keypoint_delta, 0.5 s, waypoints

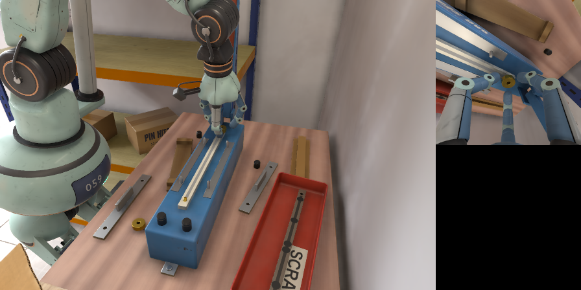R 11 348 628, 6 98 19, 19 -20 96, 37, tips 0 -25 146, 22 13 146, -25 13 147. Base. Camera 453, 0 54 84, 100 -1 0

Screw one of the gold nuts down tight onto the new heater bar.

R500500500550493519451506481t500500500i500499500m502499499 B500500500
